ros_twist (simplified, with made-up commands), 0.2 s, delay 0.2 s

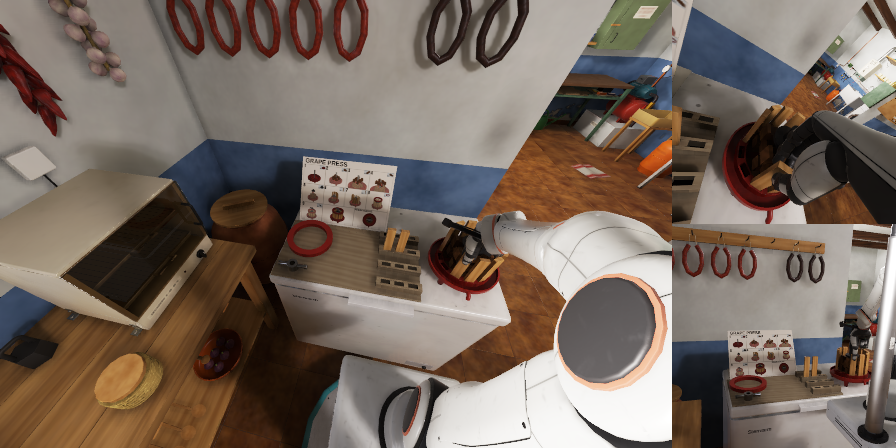R 533 -167 1029, 2 -3 -100, 88 -47 3, 9, tips 21 50 176, 33 81 178, 9 80 178, -15 61 79, -32 60 72. Base. Head 12 46. Camera 19 172 1637, 68 14 -72, 20 -98 0

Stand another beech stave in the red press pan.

twist: {linear: {x: 0.000, y: 0.000, z: 0.000}, angular: {x: 0.00, y: 0.00, z: 0.00}}
gripper: {position: 0.011}
thumb: {thumb_x: 0.000, thumb_y: -0.018, thumb_z: 0.005}
index: {index_x: 0.001, index_y: 0.016, index_z: 0.005}
middle: {middle_x: -0.002, middle_y: 0.017, middle_z: 0.005}
ring: {ring_x: 0.000, ring_y: 0.000, ring_z: 0.000}
little: {little_x: 0.000, little_y: 0.000, little_z: 0.000}
cmd_vel: {linear: {x: 0.000, y: 0.000}, angular: {z: 0.00}}
head: {pan: 0.00, tilt: 0.00}
